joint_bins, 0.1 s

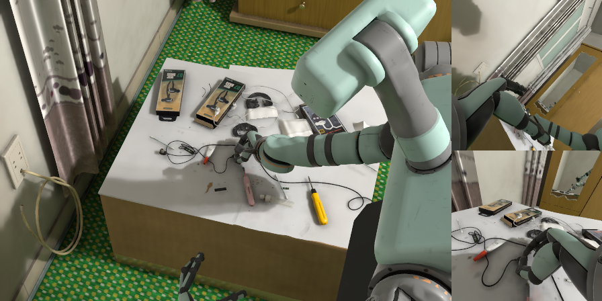R joints 28 24 0 65 136 45 -62, 569 -444 318, 57 7 -82, 13 -99 0, 1, tips 15 28 91, 16 46 92, 5 37 55. L joints 54 58 -68 99 7 46 100, 456 50 593, -44 -89 7, -89 44 -10, 81, tips 13 10 103, 18 -89 104, 3 -89 105. Torso joints 17. Camera 244 683 1711, 19 -62 -76, -96 -28 -1

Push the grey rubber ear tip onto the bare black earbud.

128 128 128 128 128 128 128 1 128 128 128 128 128 128 128 128 128 128 128 128 128 128 128 128 255 128 128 128 128 128 128 128 128 128 128
